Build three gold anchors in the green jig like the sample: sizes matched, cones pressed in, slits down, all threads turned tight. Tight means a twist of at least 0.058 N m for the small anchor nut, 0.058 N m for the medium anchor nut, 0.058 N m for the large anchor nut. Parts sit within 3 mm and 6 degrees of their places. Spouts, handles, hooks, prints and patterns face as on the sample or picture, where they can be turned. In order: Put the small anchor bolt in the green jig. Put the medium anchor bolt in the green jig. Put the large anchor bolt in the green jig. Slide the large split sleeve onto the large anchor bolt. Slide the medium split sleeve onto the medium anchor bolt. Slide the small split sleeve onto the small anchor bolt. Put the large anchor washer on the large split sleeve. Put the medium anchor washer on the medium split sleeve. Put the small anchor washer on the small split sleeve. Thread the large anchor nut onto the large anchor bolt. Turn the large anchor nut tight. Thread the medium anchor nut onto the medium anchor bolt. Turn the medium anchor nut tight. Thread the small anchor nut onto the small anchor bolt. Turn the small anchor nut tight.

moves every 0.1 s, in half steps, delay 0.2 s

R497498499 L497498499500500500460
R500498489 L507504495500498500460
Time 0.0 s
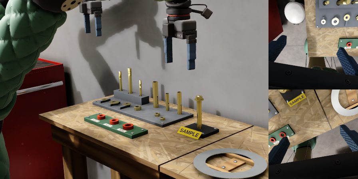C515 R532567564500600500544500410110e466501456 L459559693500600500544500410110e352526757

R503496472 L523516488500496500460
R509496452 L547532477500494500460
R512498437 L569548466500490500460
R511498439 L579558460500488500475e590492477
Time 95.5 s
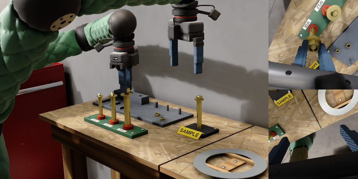C515 R535567550500600500544500410110e462508446 L492594600500600500547500588023e447563715

hold
L498496501500492500500
L498494501500454500500
L498494501499414498500
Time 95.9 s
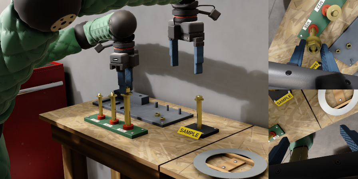C515 R535567550500600500544500410110e462508446 L492594600500600500546500589033e446561715

L496492501499392498500e491466499
L496492501500390500500e489462500
L498494501500388500500e490462497
L498498501500386500500
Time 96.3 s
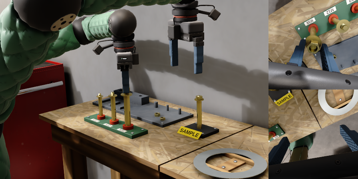C515 R535567550500600500544500410110e462508446 L492594600500600500479500598033e444554716

L498498501500388500500e490464495
L496498501500386500500
L496496501499386498500e487456492
L496496501500388500500
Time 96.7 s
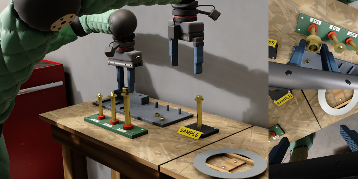C515 R535567550500600500544500410110e462508446 L492594600500600500415500552033e441546715

L498496501500386500500e488458489
L497498499500386500500
L496498501499386498500e485454486
L496496501499386498500
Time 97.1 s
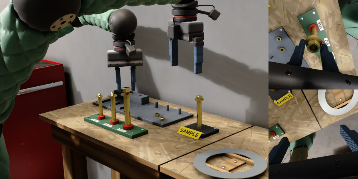C515 R535567550500600500544500410110e462508446 L492594600500600500403500475033e437536714

L496496501500390500500e486454484
L498496501500388500500
L498496501500386500500e483450476
L496498501499390498500
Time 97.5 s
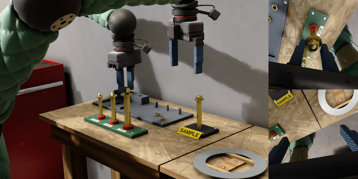C515 R535567550500600500544500410110e462508446 L492594600500600501452501412033e433524711

L496496501499388498500e480448473
L496496501497388499500e481446469
L498496501500386500500
L498498501500386500500e480446460
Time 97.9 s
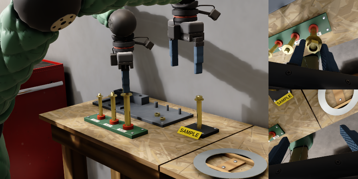C515 R535567550500600500544500410110e462508446 L492594600500600500529500404033e427512706

L498498501500386500500
L496496501499390498500e475444454
L496496501499388498500
L496496501499396498500e477448447
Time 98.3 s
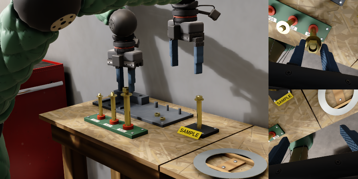C515 R535567550500600500544500410110e462508446 L492594600500600500589500455033e421499697

L496496501500432500500
L498496501500474500500
L498498501
L498498501500500500467
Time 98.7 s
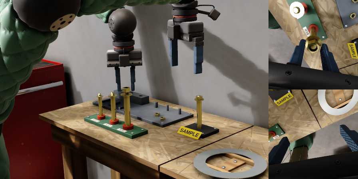C515 R535567549500600500544500410110e462508446 L492593600500600500600500504033e416491690

hold
hold
hold
L496498501499504498500
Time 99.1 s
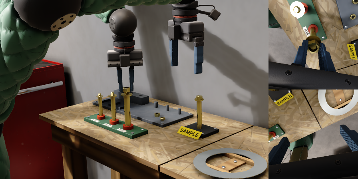C515 R535567550500600500544500410110e462508446 L492594600500600501600500504023e416491690

L496502501499516498500
L496506501500534500500
L498508501500566500500e538550529
L498508501499594503500e544564542
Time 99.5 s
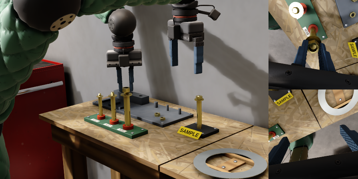C515 R535567550500600500544500410110e462508446 L492594600501600501600499492023e417493692

L499508503499608503500e548574547
L496508501500608500500e547576543
L496508501500608500500e543576538
L496508501500610500500e541574532
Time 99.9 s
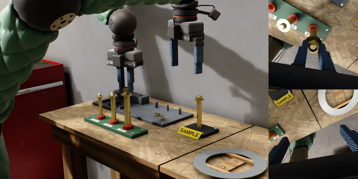C515 R535567550500600500544500410110e462508446 L492594600500600500570500429023e424505701

L496508501501612502500e542574530
L496508501501612502500e541572526
L496508501501612502500e539572522
L496508501500612500500e536570519
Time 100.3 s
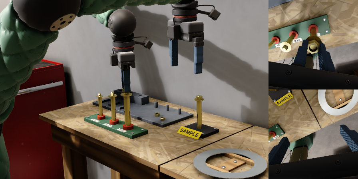C515 R535567550500600500544500410110e462508446 L492594600501600500501500400023e429517708

L496508501500612500500e535568515
L496508501503610501500e534566512
L497508503503610501500e533566510
L497508503500610500500e530564508
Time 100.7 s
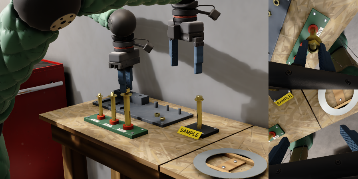C515 R535567550500600500544500410110e462508446 L492594600500600500429500429023e434529712

L497510503500612500500e528562507
L496510501502612499500e528560503
L498510501502608499500e526558502
L498510501502610499500e526558502
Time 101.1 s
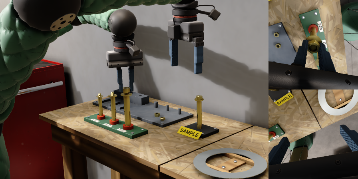C515 R535567550500600500544500410110e462508446 L492594600500600500400500500023e439539715

L499510503500610500500e524560502
L499510503500610500500e522554501
L499510503500610500500e521554499
L496510501502610499500e521554499
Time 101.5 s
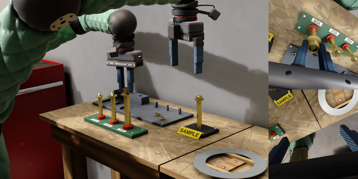C515 R535567550500600500544500410110e462508446 L492594600500600500429500571023e442548715

L496510501502612499500e520554497
L498510501500610500500e516548499
L499510503500612500500
L498510501500606500500
